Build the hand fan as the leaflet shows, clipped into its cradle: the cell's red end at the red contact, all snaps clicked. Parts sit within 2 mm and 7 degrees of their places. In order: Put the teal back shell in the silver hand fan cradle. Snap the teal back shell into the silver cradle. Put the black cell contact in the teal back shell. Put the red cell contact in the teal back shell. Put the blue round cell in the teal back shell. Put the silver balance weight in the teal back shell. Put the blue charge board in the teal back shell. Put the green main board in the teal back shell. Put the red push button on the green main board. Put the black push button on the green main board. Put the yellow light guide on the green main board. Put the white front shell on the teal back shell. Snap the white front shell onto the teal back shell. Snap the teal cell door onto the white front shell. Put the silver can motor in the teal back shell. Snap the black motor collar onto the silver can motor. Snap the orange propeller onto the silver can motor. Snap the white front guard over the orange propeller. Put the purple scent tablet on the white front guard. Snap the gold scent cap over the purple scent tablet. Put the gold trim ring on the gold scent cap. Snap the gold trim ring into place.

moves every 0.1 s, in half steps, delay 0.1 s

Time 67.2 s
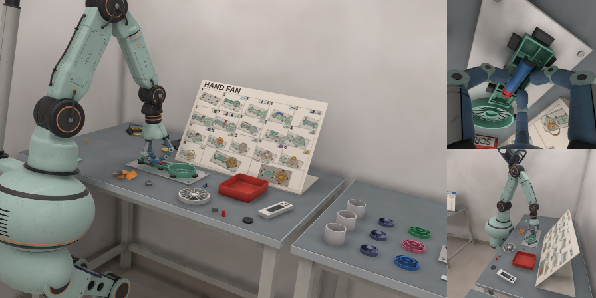C518 R452654684510600502550494586030t500473632i518511632m482512632e410518654

R500478500t500503500
R500474500m498500500
R500480500m498500500
R500490500
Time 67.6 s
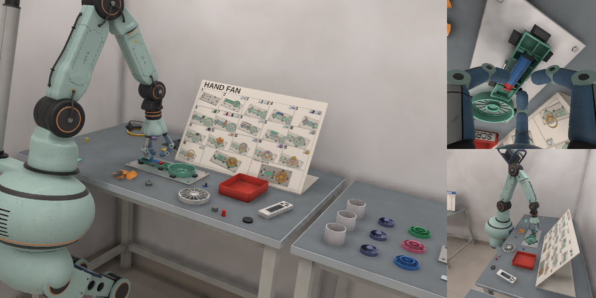C518 R452650684510599502550494586031t500475633i520512632m481512632e407516651

R500498500
hold
hold
R504496495500506500500
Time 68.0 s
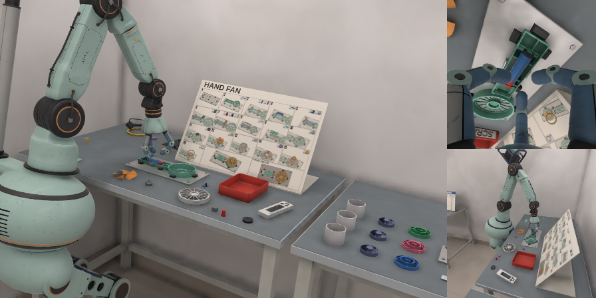C518 R452649684510599502550494586032t500476633i520512632m479512632e407515650

R509492488500512500500t500504500i498498500m503498500
R511490483502522501500t500506497i494495496m507496496
R512494479504530501500t500503500i498498500m503498500
R515496476504536501500t500506496i491495495m509495495
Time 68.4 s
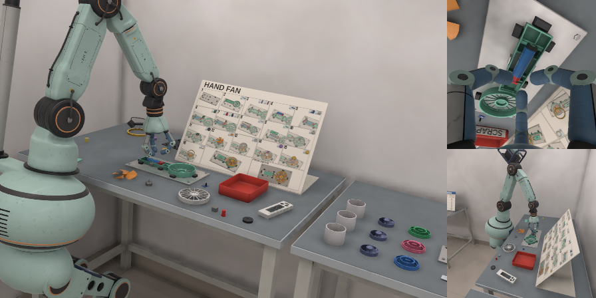C518 R453647681510600502560493580023t500480631i517510631m483510631e406515649

R518496475502538501500t500498501i502501502m498501502
R518496473501538503500t500505497i493496496m507496496
R519498471503538503500t500497502i504502503m496502503
R520498469504538501500t500498502
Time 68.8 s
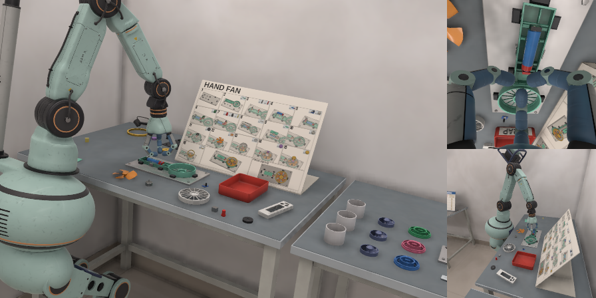C518 R457646675508600501580492559016t500482630i513508629m487508629e407514647

R518498468502538501500
R518498468502538501500
R520498469502540501500
R520498469502540501500
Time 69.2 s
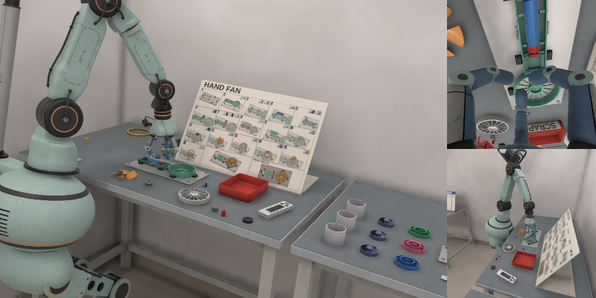C518 R461646668508600501594492534024t500480632i517510632m483510632e408514646

R520500467502538501500
R520500467504538501500
R520500467502538501500
R520498467502540501500
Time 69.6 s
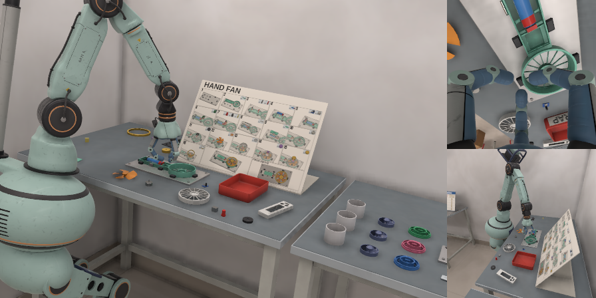C518 R465646661507600501600493505024t500479633i517510632m483510632e409514644

R522498468502538501500
R522500468501538503500
R520502467501538503500
R520500467502538501500
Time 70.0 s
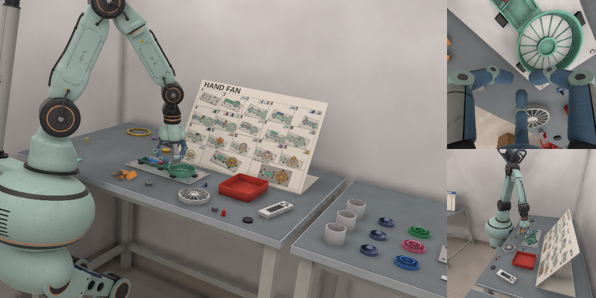C518 R470646654506600501597494476024t500479633i517510632m483510632e412515643

R520500467502538501500
R520500467502540501500
R520500467502538501500
R521500465502538501500
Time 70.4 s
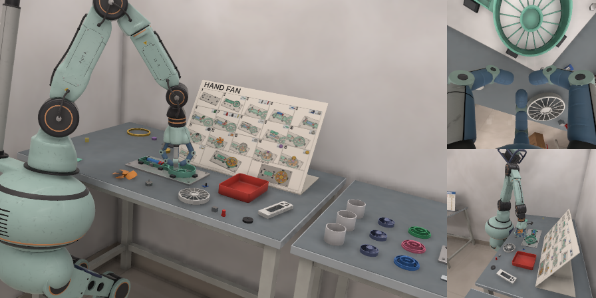C518 R474646647506600501586496448024t500479633i517510632m483510632e415516642

R520502467499538502500
R520502467499540502500
R520500467502538501500
R521500465502538501500
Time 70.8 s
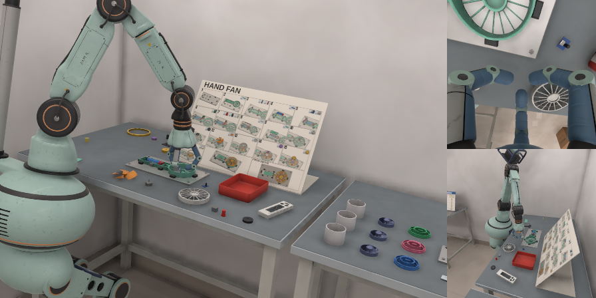C518 R479646639504600500567497426024t500479633i517510632m483510632e419517640

R522502468500538500500
R522502468500538500500
R520502467502540501500
R520502467502538501500
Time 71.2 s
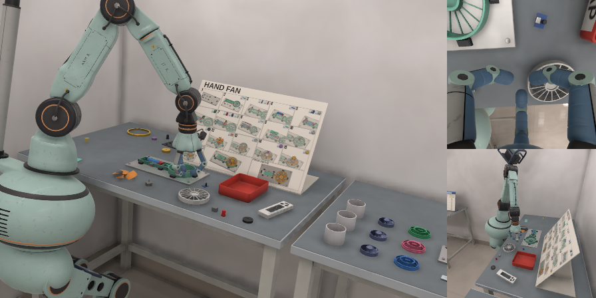C518 R483646632504600501543499410024t500479633i517510632m483510632e423518638

R520502467499538502500
R520502467499538502500
R520502467500538500500
R520502467500538500500
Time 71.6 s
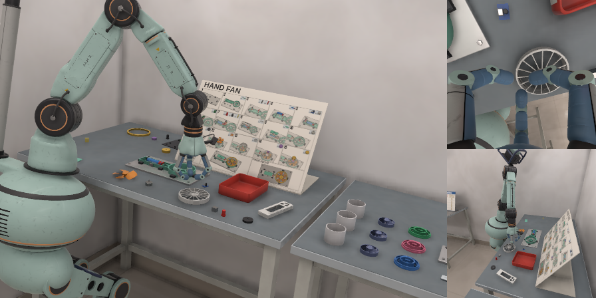C518 R488647625503600500515500401024t500479633i517510632m483510632e427520635

R520502467502540501500
R520502467502538501500
R520502467499538502500
R520502467499540502500
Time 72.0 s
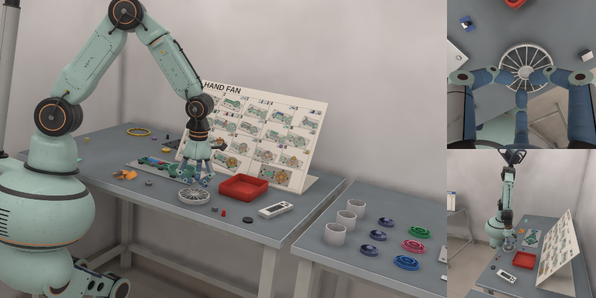C518 R492647618502600501486501401024t500479633i517510632m483510632e431521632

R520504469500538500500
R520504469500538500500
R520504469499538502500
R520504469499538502500
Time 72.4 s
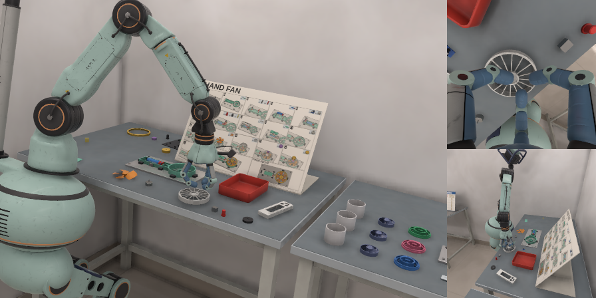C518 R496648611502600500458501409024t500479633i517510632m483510632e435524629

R519504471500538500500
R517504470500538500500
R519504471500540500500
R517506472499538502500
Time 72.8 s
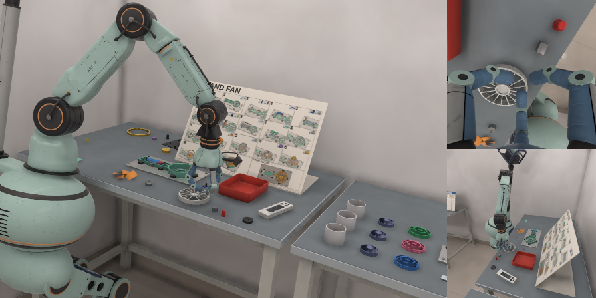C518 R500649604501600500434500425024t500479633i517510632m483510632e439526625

R517506472499538502500
R514506478500534500500
R513506481500530500500
R510506484500522500500
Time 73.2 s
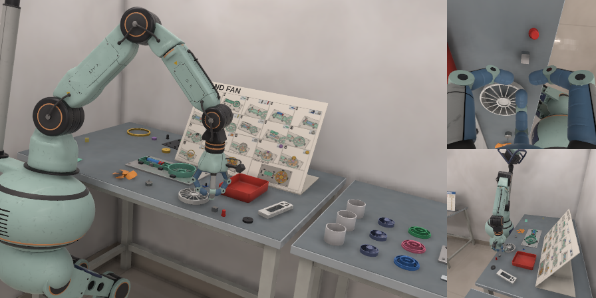C518 R504650599500600500416500446024t500479633i517510632m483510632e443529622

R507508488500512500500
R505506493
hold
R500500500
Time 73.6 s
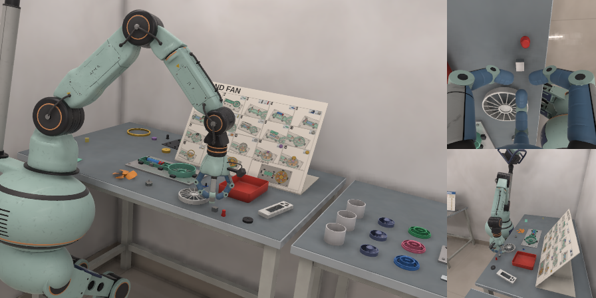C518 R505651596500600500412500453024t500479633i517510632m483510632e445530621

hold
R500502500
R502510501
R501520503498496499500
R501524503
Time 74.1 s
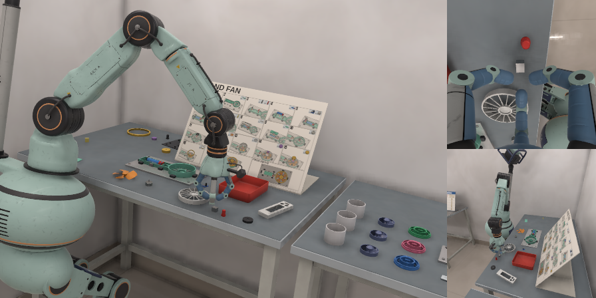C518 R505653596500600500412500453024t500479633i517510632m483510632e445531621

R499522502500498500500
R500516500
R500512500
R500508500
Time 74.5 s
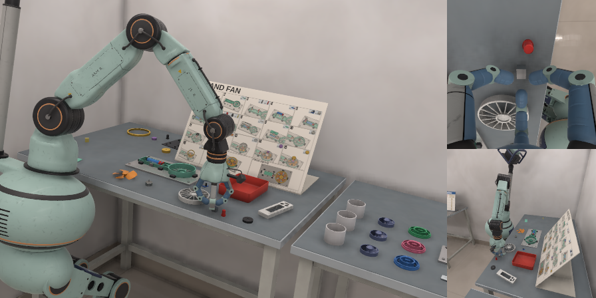C518 R505657597500600500413500451024t500479633i517510632m483510632e447533620

R500504500
R500502500
Rt500506500i496498500m504498500
hold
Rm504498500
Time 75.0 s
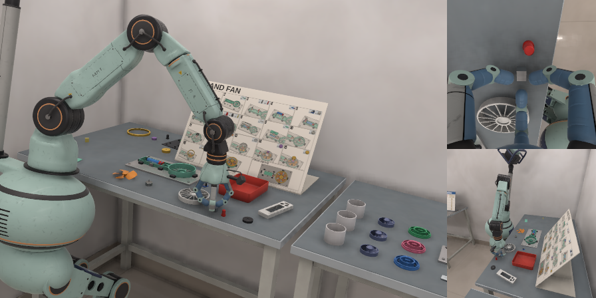C518 R505658597500600500413500451023t500480633i517510632m483510632e448534620

Rt500504500i496498500m504498500
Rt500499500i499500500m500499500
Rt500501498i497498498m502498498
hold
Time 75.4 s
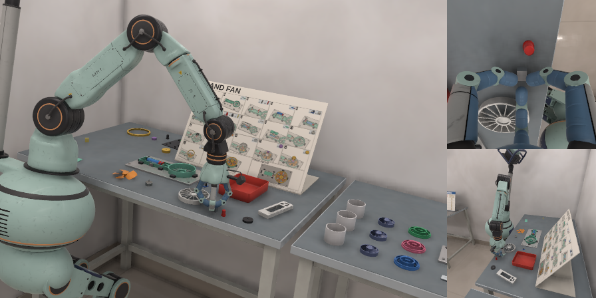C518 R505658597500600500413500451014t500485633i513508633m488507632e448533620

Rt500503498i497498498m503499498
Rt500503499
hold
hold
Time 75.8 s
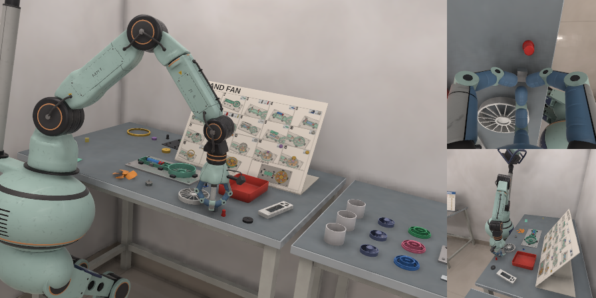C518 R505658597500600500413500451012t500485632i512509632m489506630e448533620

Ri498496498
hold
R500498500
R500494500
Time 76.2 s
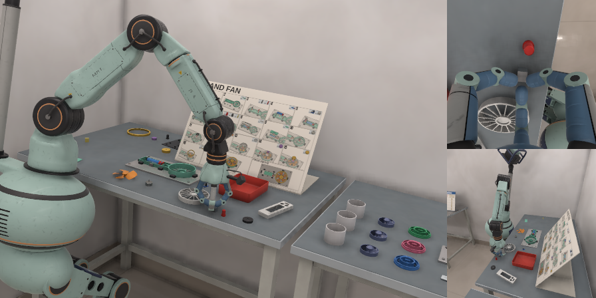C518 R505658597500600500413500451011t500485632i512509632m490506630e448533620

R500488500
R500484500
R501482498
R501480498
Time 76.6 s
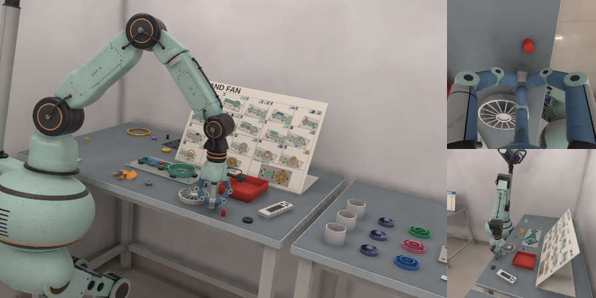C518 R505656597500600500413500451011t500485632i512509632m490506630e447532621

R500484500
R499492502
hold
R500498500
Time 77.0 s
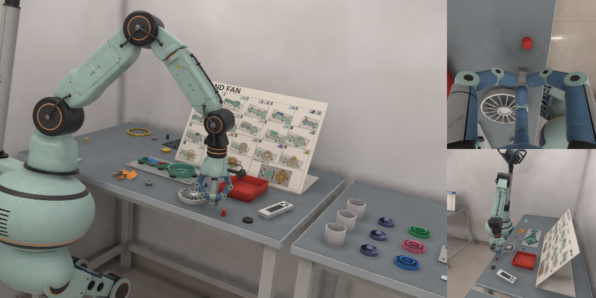C518 R505652597500600500413500452011t500485632i512509632m490506630e445531621

hold
hold
R497496508500494500500
R491492514500488500500
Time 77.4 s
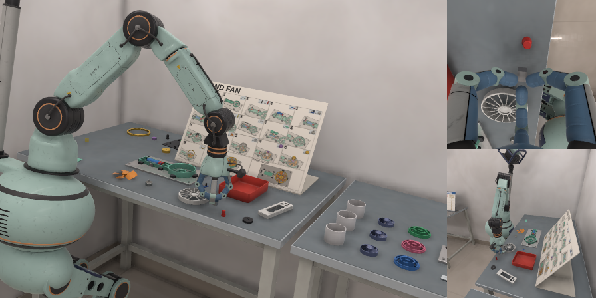C518 R505652597500600500413500451011t500485632i512509632m490506630e445531621

R486490521500480500500
R485492524500472500500
R482494527500466500500
R478494530500464500500
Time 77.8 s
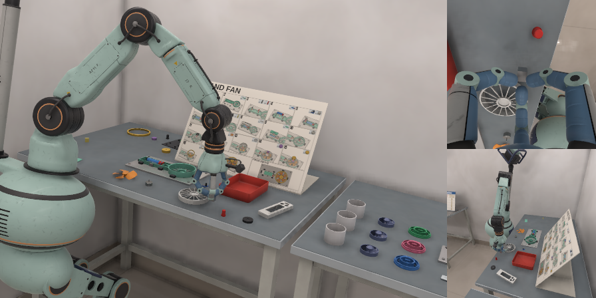C518 R503650601500600499421500439011t500485632i512509632m490506630e442529623

R477494534501462503500
R479494535501462503500
R477496534502462501500i499496499
R477496534500464500500
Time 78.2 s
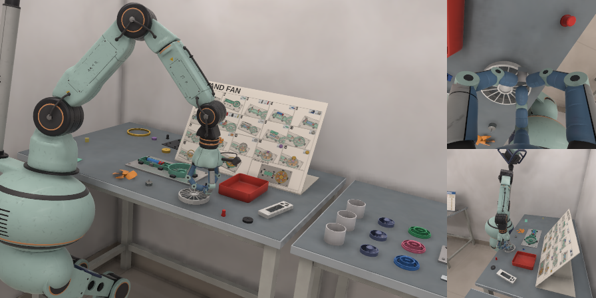C518 R498649608499600500441499419011t500485632i512509632m490506630e439526627

R476498536500464500500
R476498538502462501500
R476496538502462501500
R474498535502464501500
